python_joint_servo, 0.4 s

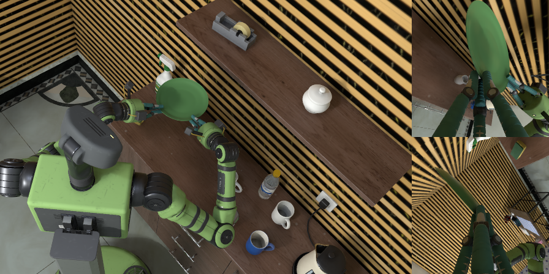R joints -17 44 45 133 -92 69 -107, 427 -322 478, 78 48 -41, -36 -20 -91, 7. L joints 38 -4 -45 115 -153 74 99, 460 -190 477, 47 -79 -40, 22 -33 92, 8. Torso joints 937. Camera -507 -202 1868, 53 -10 -84, 4 -99 14
right.servo_j([-0.290, 0.771, 0.779, 2.326, -1.614, 1.205, -1.874])
right.gripper.move(0.007)
left.servo_j([0.658, -0.073, -0.789, 2.010, -2.676, 1.287, 1.720])
left.gripper.move(0.008)
torso.move(0.937)

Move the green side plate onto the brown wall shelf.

right.servo_j([-0.209, 0.974, 1.116, 2.361, -1.316, 1.417, -1.628])
right.gripper.move(0.000)
left.servo_j([0.973, -0.175, -0.801, 2.152, -2.621, 1.609, 2.058])
left.gripper.move(0.000)
